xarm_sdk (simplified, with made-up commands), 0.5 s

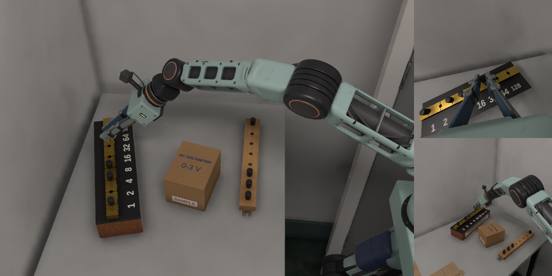R 831 -207 945, 71 4 -70, 5 -100 -1, 16. Base. Camera 472 706 1907, 7 -69 -72, -99 -10 0
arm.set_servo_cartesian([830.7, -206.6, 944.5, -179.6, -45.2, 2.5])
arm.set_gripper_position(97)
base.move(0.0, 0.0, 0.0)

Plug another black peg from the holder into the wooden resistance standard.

arm.set_servo_cartesian([831.9, -206.6, 937.8, -179.6, -45.2, 2.5])
arm.set_gripper_position(0)
base.move(-0.1, 0.0, 0.0)
